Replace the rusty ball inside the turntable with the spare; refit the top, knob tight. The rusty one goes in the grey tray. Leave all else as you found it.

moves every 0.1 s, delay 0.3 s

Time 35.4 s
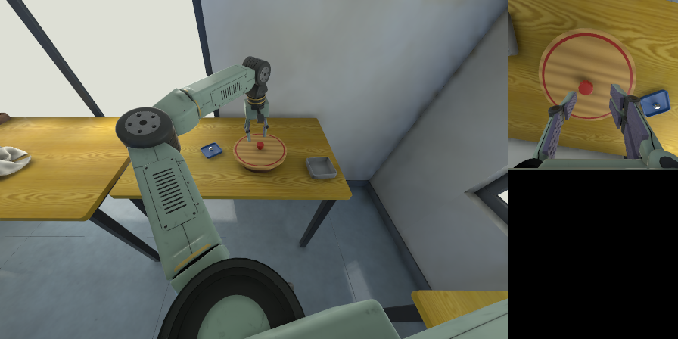C548 R501606399502600509402503483056e450554323

hold
R501509502
R502518503
R502525504
R501524503
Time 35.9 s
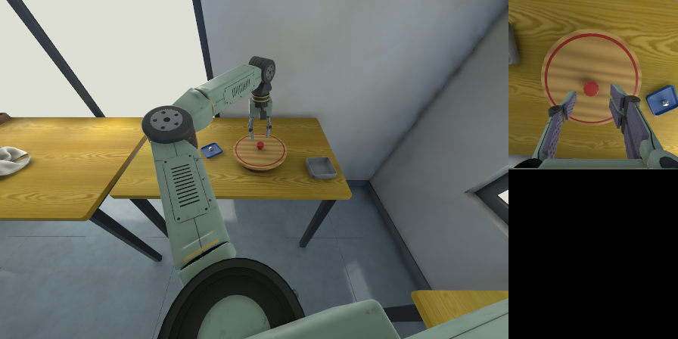C548 R505608401500600500400500491056e455555326

R501521503
R501517501
R500514501
R500513500
R500508500
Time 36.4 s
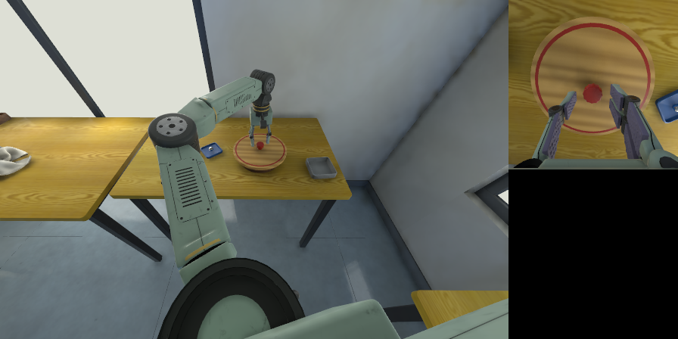C548 R506618403500600500400500491056e456561328

R500503500
hold
R500500500500500500460
R500500500500500500460
R500500500500500500460
R500500500500500500460
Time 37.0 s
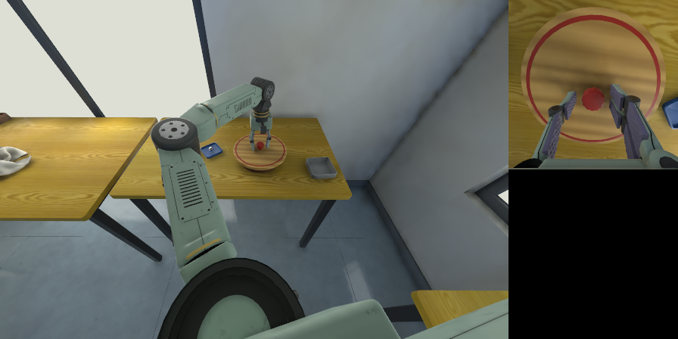C548 R506623403500600500400500491056e455563328

R500500500500500500460
R500500500500500500464
hold
hold
hold
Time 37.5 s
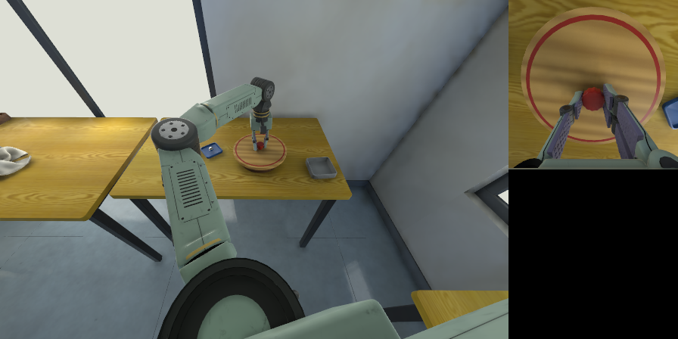C548 R506623403500600500400500491032e455563328

hold
hold
hold
R500500500500475500500
R499500500500450500500
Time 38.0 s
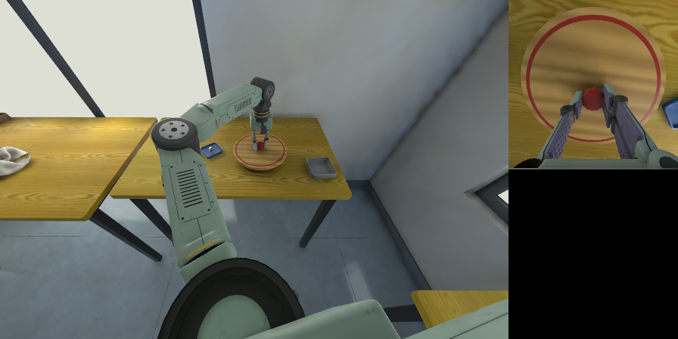C548 R506623403500600500400500491031e455563328

R499500500500438500500
R500500499500436500500
R500500499500436500500
R500500500500437500500
R500500500500437500500
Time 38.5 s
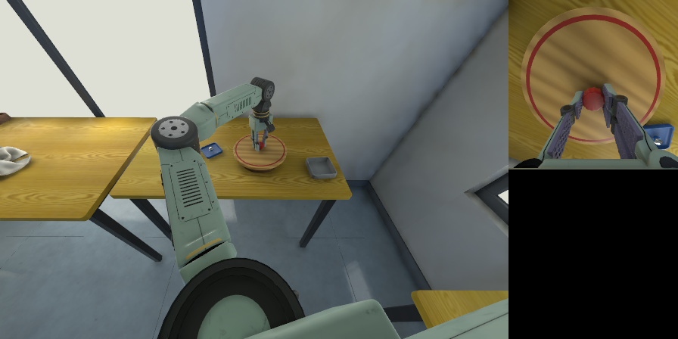C548 R506623403500600500414500450031e455562328

R501500500500437500500
R501500500500437500500
R501500500500437500500
R501500501500437500500
R501500501500436500500
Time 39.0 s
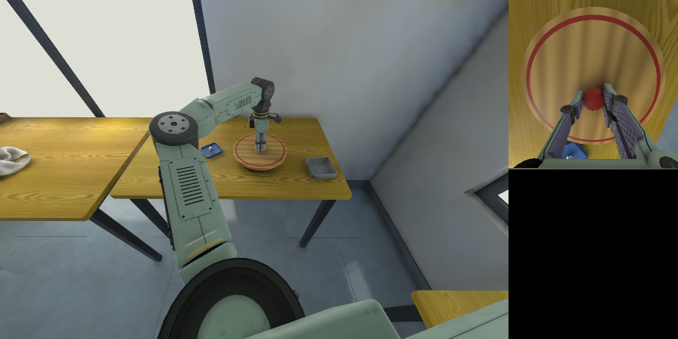C547 R505623403500600500520500402031e456559328

R501500501500437500500e505488499
R501500501500438500500
R501500502500438500500
R501500502500437500500
R500499502501436500500
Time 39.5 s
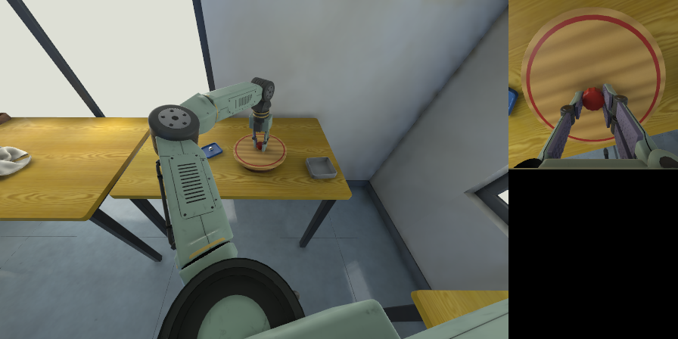C547 R506623402500600500597500476031e457554327

R500499502500437501500
R500499502500438501500
R500499502500437501500e505494500
R499499502500437501500e502498500
R499499502500441501513
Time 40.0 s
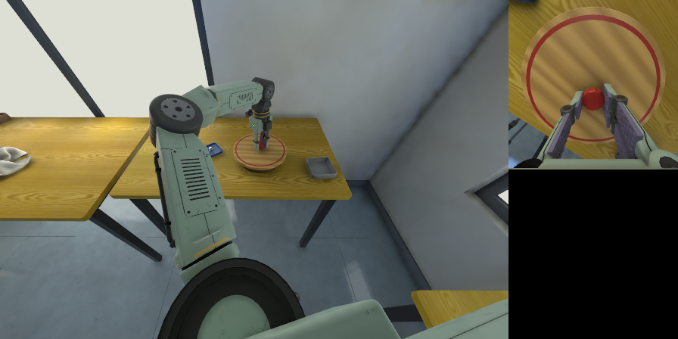C548 R506623402500600500565500576031e460549326

R499499502500460501500
R500500501500483500500
hold
R500500499500504500500
R500499500500524500500
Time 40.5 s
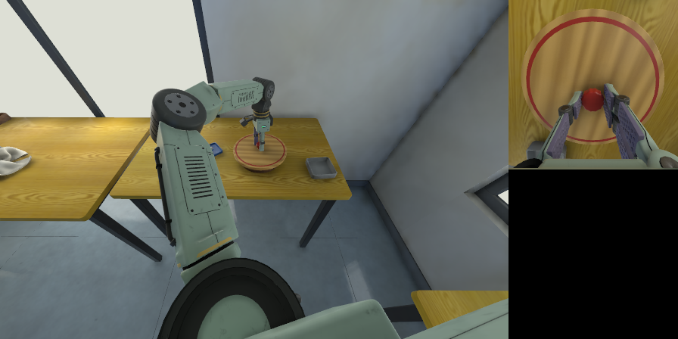C548 R506623403500600500472500596038e461547326

R500500500500545500500
R499501500500557500500
R500500500500560500500
R499499500500560500500
R499500500500558500500
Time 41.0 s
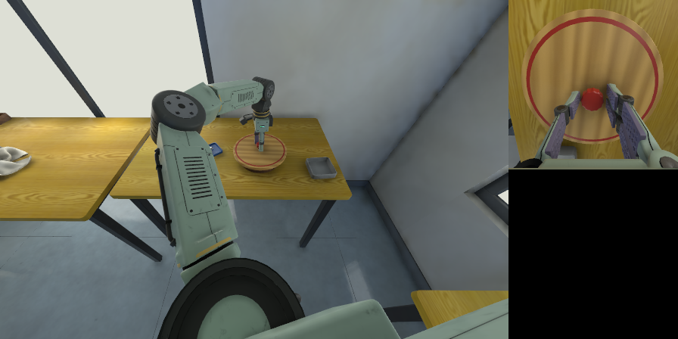C547 R506623403500600500500500600044e460548326

R499501500500559500500
R501500500500559500500
R500500500500558500500
R500500500500560500500
R500501500500559500500
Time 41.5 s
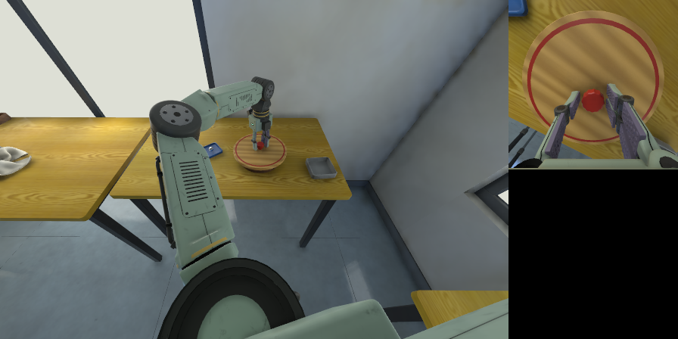C548 R506623403500600500581500558044e458553327

R500500500500559500500
R500500500500558500500
R500500500500559500500
R500500500500559500500
R500500500500559500500
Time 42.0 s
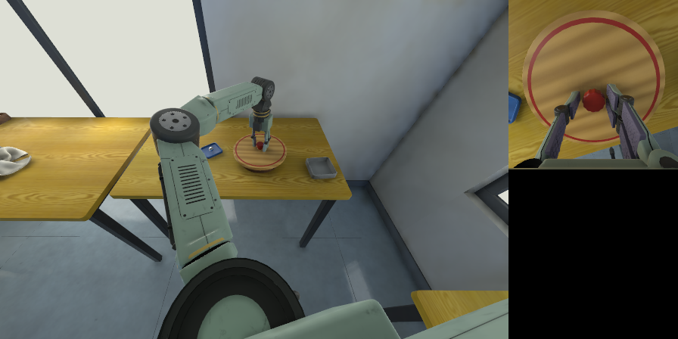C548 R506623403500600500591500459044e457557328

R500501500500560500500
R500500500500559500500
R500500500500559500500
R500500500500559500500
R501500500500561500500
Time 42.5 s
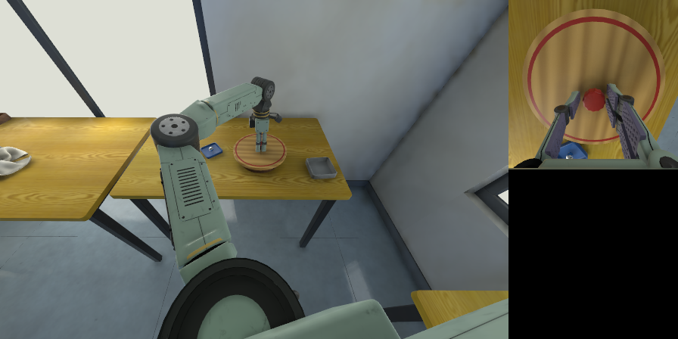C548 R506623403500600500510500400044e456561328

R500500500500556500460
R500500500499536500460
R500500500499515500460
R501500500500503500460
R500500500
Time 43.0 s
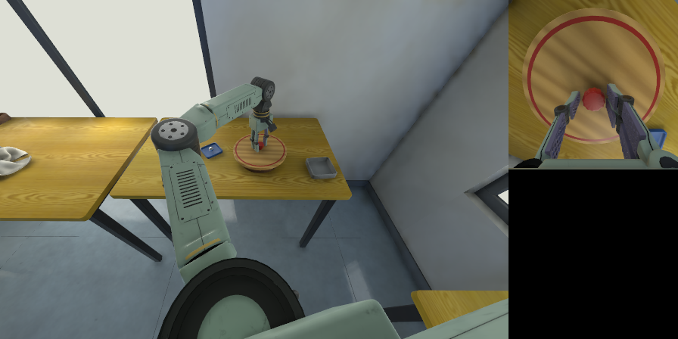C548 R506623403500600501414500449044e455564328

hold
hold
hold
hold
hold
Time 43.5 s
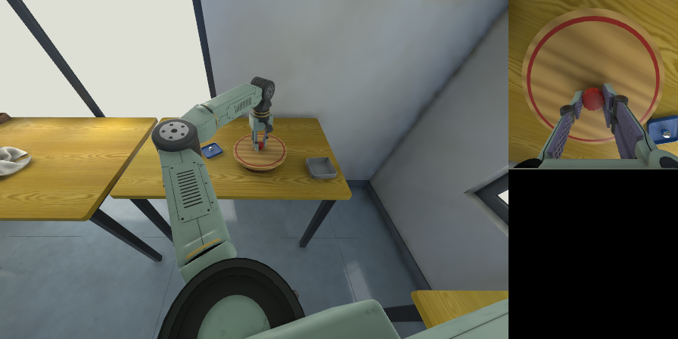C548 R506623403500600500408500461032e455564328

R500500500500475500500
R500500500500450500500
R500500499500438500500
R500500499500437500500
R500500499500438500500
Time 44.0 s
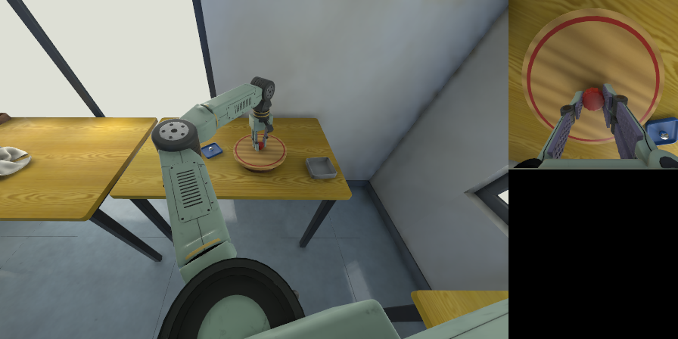C548 R506623403500600500413500450031e455564328

R500500499500437500500
R500500500500437500500
R500500500500438500500
R501500500500437500500
R501500500500436500500
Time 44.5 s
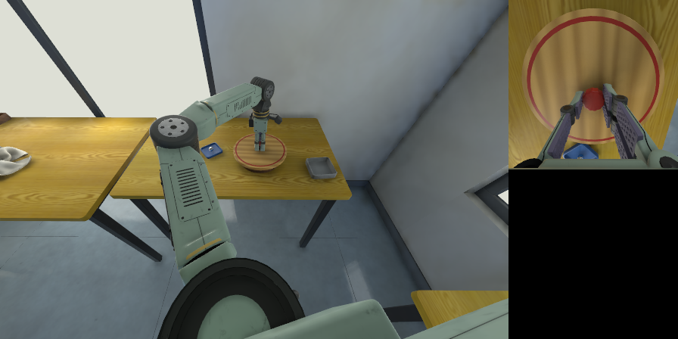C548 R506623403500600500507500400031e455561328

R501500500500436500500
R501500500500436500500
R501500500500437500500e504488499
R501500501500436500500
R501500501500437501500
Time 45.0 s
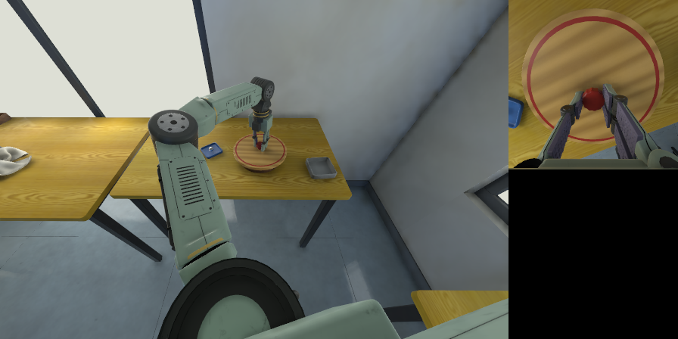C547 R506623403500600500592500462031e456558327

R500500501500437500500
R500500501500437500500
R500500501500437500500
R500500501500437500500
R500500501500436500500
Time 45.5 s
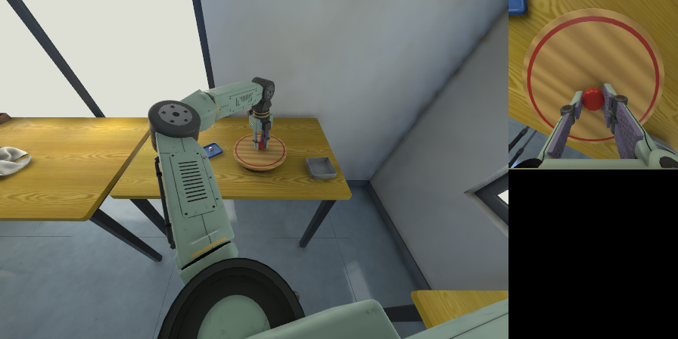C547 R506623403500600500574500567031e458552327

R500500501500436500500
R499500501500440500513
R499500501500461500500
R500500501500485500500
R501500500
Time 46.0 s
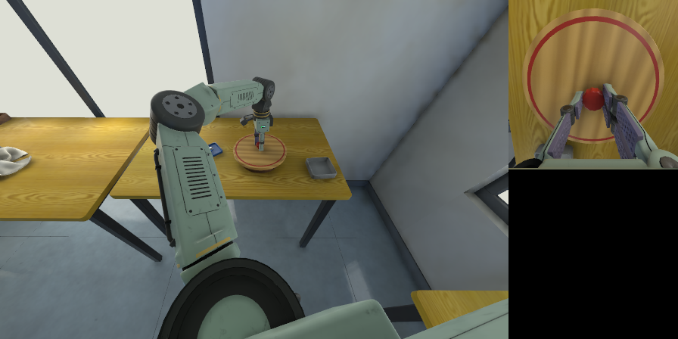C548 R506623403500600501473500596031e460547326

R500500499500504500500
R499500499500525500500
R499500500499548500500
R500501500499561500500
R500501500500563500500
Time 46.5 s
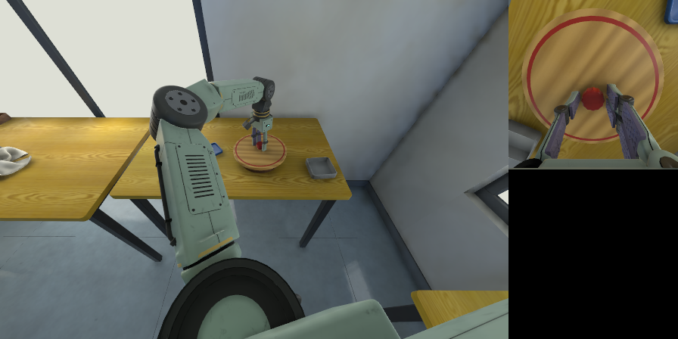C548 R506623403500600501443500582044e462545326

R500500500501563500500
R500499500500563500500
R500500499500562500500
R500501500500562500500
R500501500500563500500
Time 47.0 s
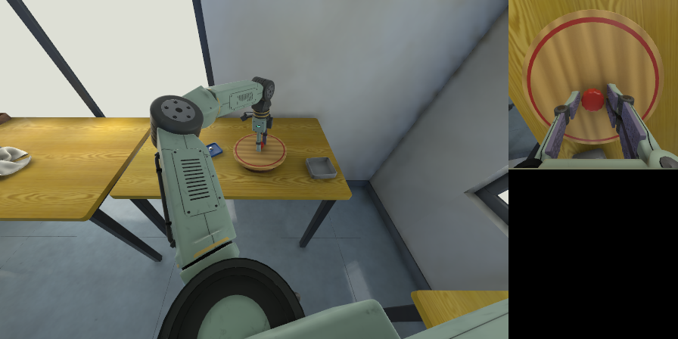C548 R506623403500600500538500593044e459551327

R500500500500563500500
R500500500500563500500
R500500500500564500500
R500500500500563500500
R500500500500563500500
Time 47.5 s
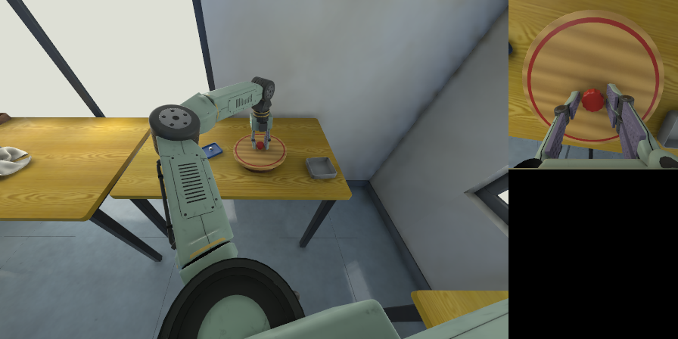C548 R506623403500600500600500508044e457555327

R500500500500562500500
R500500500500563500500
R500501500500563500500
R500500500500563500500
R500500500500562500500
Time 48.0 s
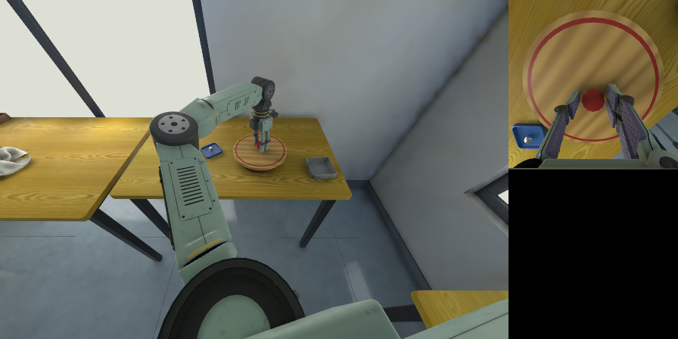C548 R506623403500600500551500414044e456559328

R500500500500563500500
R500500500500564500500
R500500500500558500460
R500500500500537500460
R500500500500516500460
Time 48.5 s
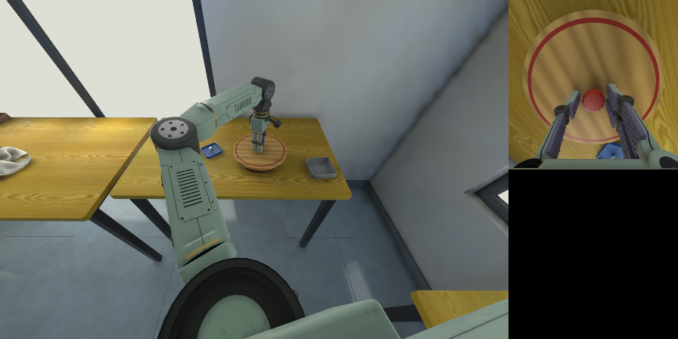C548 R506623403500600500445500417044e455563328

R500500500500503500460
hold
hold
hold
hold
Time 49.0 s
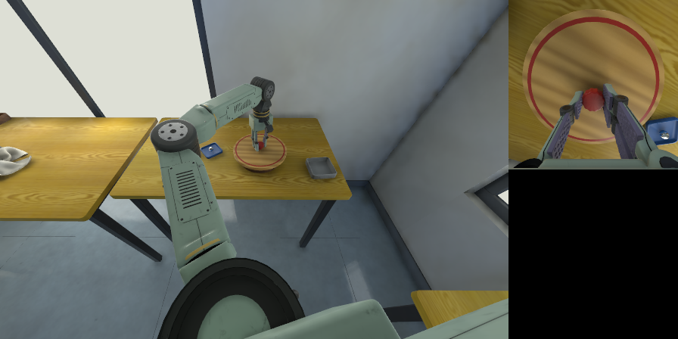C548 R506623403500600500409500459032e455564328

hold
hold
R500500500500475500500
R500500500500450500500
R500500500500438500500
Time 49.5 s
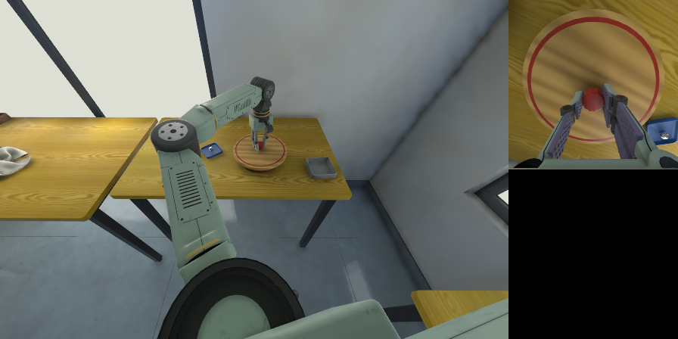C548 R506623403500600500409500459031e455564328

R500500500500438500500
R500500500500437500500
R500500500500437500500
R500500500500436500500
R500500500500436500500
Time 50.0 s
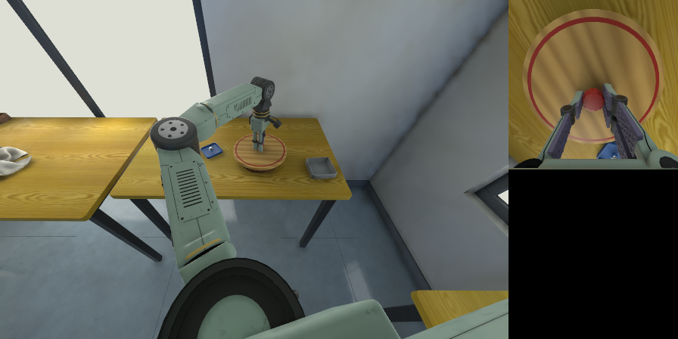C548 R506623403500600500464500407031e455562328

R500500501500437500500
R500500501500436500500e503491499
R500500501500437500500
R500500501500437500500
R500500501500437500500
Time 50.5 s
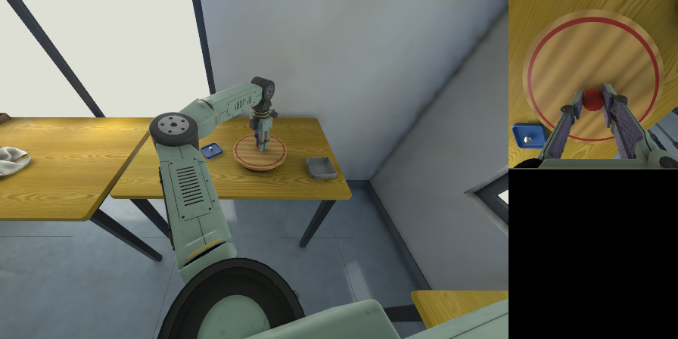C548 R506623403500600500569500427031e456559328

R500500501500436500500
R500500501500436500500
R500500501500436500500
R500500501500437500500
R500500501500436500500
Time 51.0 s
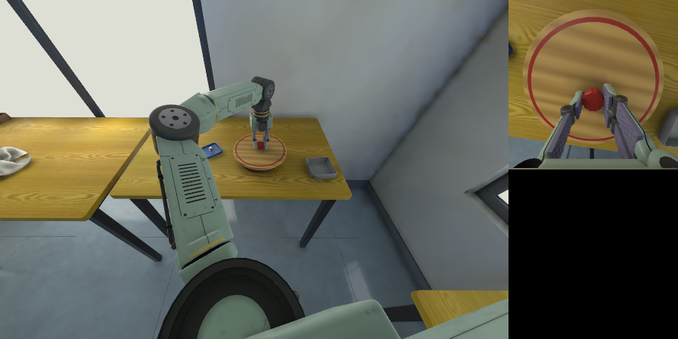C547 R506623403500600500596500529031e457555327

R500500501500436500500
R500500501500436501500
R500500501500437501500
R500500501500441500513
R499500501500461500500
